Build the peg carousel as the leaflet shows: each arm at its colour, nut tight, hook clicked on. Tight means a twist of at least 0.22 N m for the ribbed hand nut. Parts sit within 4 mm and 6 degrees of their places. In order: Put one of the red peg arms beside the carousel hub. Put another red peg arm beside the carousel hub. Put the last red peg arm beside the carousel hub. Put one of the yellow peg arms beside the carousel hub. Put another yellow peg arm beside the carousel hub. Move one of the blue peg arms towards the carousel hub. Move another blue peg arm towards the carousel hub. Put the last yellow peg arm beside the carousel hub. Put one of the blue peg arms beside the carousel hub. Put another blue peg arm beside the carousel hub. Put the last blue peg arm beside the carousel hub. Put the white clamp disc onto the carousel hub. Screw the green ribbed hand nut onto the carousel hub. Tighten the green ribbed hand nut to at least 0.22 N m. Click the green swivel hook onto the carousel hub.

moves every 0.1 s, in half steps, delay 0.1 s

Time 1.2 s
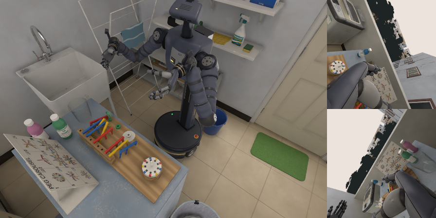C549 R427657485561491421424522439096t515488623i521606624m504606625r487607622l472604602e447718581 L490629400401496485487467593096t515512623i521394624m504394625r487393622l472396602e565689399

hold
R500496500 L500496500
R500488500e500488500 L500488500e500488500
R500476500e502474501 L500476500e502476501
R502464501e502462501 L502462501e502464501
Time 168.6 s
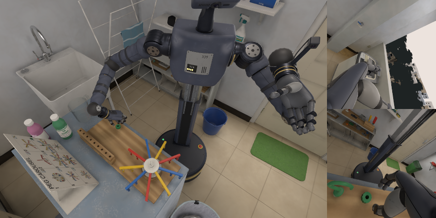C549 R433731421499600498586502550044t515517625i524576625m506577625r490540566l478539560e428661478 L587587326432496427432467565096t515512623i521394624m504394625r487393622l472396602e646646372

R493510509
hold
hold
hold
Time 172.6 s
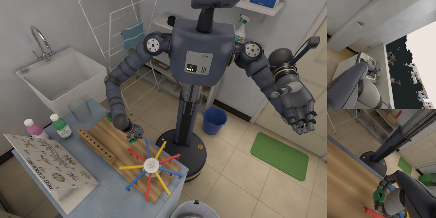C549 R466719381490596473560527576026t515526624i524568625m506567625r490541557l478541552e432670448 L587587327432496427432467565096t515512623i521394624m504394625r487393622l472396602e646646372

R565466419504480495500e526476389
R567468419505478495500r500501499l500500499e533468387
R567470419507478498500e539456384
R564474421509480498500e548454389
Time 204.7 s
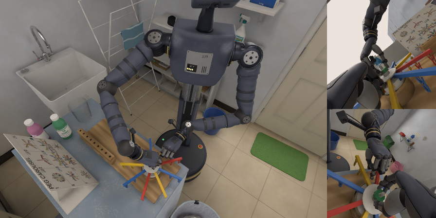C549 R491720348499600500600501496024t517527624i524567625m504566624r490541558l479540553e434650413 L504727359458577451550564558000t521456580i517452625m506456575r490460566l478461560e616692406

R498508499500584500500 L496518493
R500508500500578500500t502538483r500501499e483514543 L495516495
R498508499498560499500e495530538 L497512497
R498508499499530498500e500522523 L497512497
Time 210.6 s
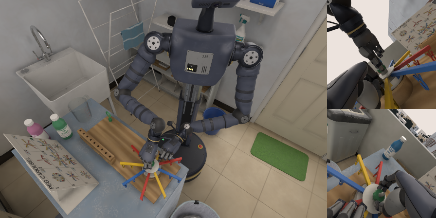C549 R491720348500600500451500413025t512527624i524566625m507567625r490540563l479540557e450680430 L503729358458576451550565557000t521456580i517451625m506456575r490460566l478461560e614692406

R496508499502546501500t510539483m499479491l500500498 Li500502499
R496508501502540501500t513539483i497482494r500500497l500500498
R493508502502530501500t516539482l500500498e522508488 Li500504499
R493508502502518501500 Li500503499
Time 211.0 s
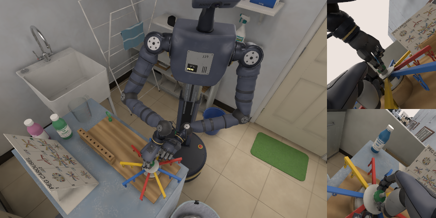C549 R492720348500600499430500429025t507527624i524564625m509568625r490540560l479540554e457683428 L503729358457576451550565557000t521456580i517451625m506456575r490460566l478461560e614692406

Rt516539482m496477490r500501498l500501498 Li501504499
Li500503499
hold
Rt511530489i498487496m500483493r500501499
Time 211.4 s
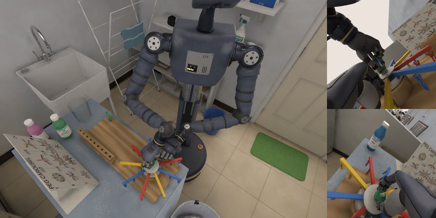C549 R492720348500600499425500434024t510527624i524564625m505568625r490541558l478540552e458683426 L503729358457576451550565557000t521456580i517452625m506456575r490460566l478461560e614692406

Rt504511498i499495499m501494498r499500500
R491506502501502498500t499499500i500501500m501501500r500500501
Rt499498500i499502500m501502500 L497510497
R496504501t500497500i499503500m500504500 L499508498
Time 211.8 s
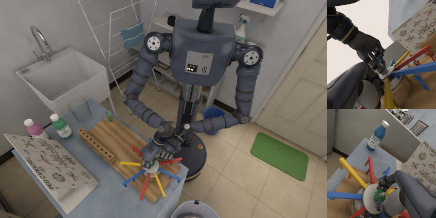C549 R491720348501600499425500434028t510525624i525566626m506568626r490541558l478541552e458683427 L503729358457576451550565557000t521456580i517452625m506456575r490460566l478461560e614692406

Rt500497500i499503500m500505500 L504500501e508496494
R499494498499500498500t502494500i499506500m500504500r500500502l500500503 L511490505e516494494
R498472499t503496500l500499503 L514480508e520494497
R496454507496500499500t504499500i500503500r500501504 L515474513i500499500e519496499
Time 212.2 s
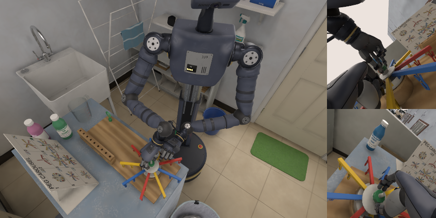C549 R491720348502600499424501435038t511520624i523572626m506574626r490541559l478540554e458683427 L504728359458577451550564558000t521456580i517454624m506456575r490460566l478461560e615692406

R471462537487502501500r500500504l501498503 L515472513
R443480569477502500500m500499500l501498503 L516474509
R427492587473502501500r500500502 L532484497
R431496586477504502500r500500502l500500502e425470610 L546492486i500498501
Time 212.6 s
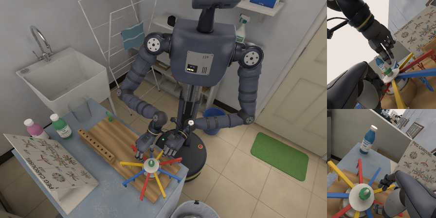C549 R483713357502599487424493436039t514520624i524574626m506573626r490541564l479538557e450682436 L508722361458577452550564558000t521457580i518455623m506456575r490460566l478461560e620691405

R460500553487502502500 L537498486
R489500516
Rr500499501l500501501 Li499498501
R501502496
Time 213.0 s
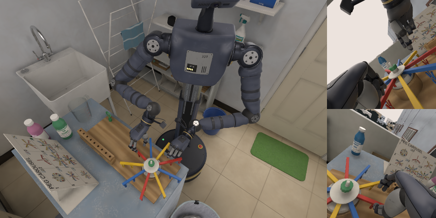C549 R476712367500598479423487437038t514520624i524574626m506573626r490541565l479538559e439677451 L514722359458577451550564558000t521456580i518453624m506456575r490460566l478461560e626689405

hold
hold
R501498504
R501498504 L499500504
